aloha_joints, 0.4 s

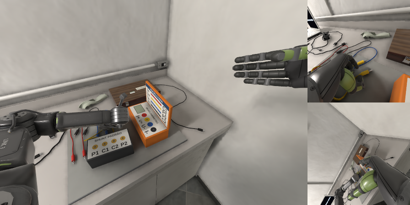R joints 76 48 -25 119 -78 74 -67, 383 -77 1358, -19 97 -14, 90 11 -42, 96, tips 15 -12 123, 21 106 124, 4 106 125, -13 107 122, -28 104 102. L joints 64 62 -81 117 -144 108 -20, 453 385 935, 42 8 -90, 17 -99 -1, 12, tips 18 -28 106, 18 -66 107, 6 -43 74, -9 -40 66, -21 -39 59. Torso joints 459. Base. Camera 104 29 1440, 74 26 -63, 33 -94 0
[1.121, 1.080, -1.420, 2.034, -2.511, 1.886, -0.357, 0.12, 0.018, -0.028, 0.106, 0.018, -0.066, 0.107, 0.006, -0.043, 0.074, -0.009, -0.040, 0.066, -0.021, -0.039, 0.059, 1.321, 0.830, -0.428, 2.074, -1.368, 1.283, -1.169, 1.00, 0.015, -0.012, 0.123, 0.021, 0.106, 0.124, 0.004, 0.106, 0.125, -0.013, 0.107, 0.122, -0.028, 0.104, 0.102, 0.459, 0.000, 0.000, 0.000]

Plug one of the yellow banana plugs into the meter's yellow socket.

[1.122, 1.071, -1.426, 2.017, -2.522, 1.864, -0.379, 0.12, 0.018, -0.028, 0.106, 0.017, -0.066, 0.107, 0.006, -0.043, 0.074, -0.009, -0.040, 0.066, -0.021, -0.039, 0.059, 1.321, 0.830, -0.428, 2.074, -1.368, 1.283, -1.169, 1.00, 0.015, -0.012, 0.123, 0.021, 0.106, 0.124, 0.004, 0.106, 0.125, -0.013, 0.107, 0.122, -0.028, 0.104, 0.102, 0.459, 0.000, 0.000, 0.000]
